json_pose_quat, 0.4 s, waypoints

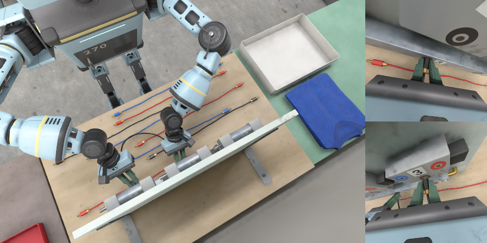R 640 -136 1033, 66 16 -74, 0 -98 -21, 15. L 646 56 933, 66 -14 -74, 2 -98 20, 15. Base. Camera 744 -18 1853, -26 17 -95, 47 88 3
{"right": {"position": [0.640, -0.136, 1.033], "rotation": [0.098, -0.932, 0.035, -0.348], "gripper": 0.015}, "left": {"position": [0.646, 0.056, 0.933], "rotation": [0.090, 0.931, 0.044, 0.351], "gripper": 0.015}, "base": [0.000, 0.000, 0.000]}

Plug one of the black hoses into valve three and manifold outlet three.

{"right": {"position": [0.663, -0.135, 1.032], "rotation": [0.100, -0.926, 0.033, -0.363], "gripper": 0.000}, "left": {"position": [0.648, 0.056, 0.934], "rotation": [0.090, 0.929, 0.044, 0.356], "gripper": 0.000}, "base": [0.001, 0.000, -0.002]}
